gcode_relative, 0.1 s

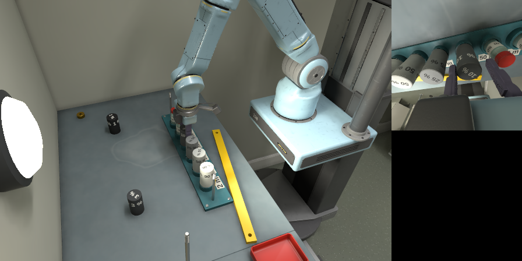R 475 4 94, 1 -1 -100, 0 -100 1, 50. Camera 710 698 736, -27 -71 -65, -94 35 0

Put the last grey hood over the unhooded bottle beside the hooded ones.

G91 G1 X0.1 Y1.6 Z2.5
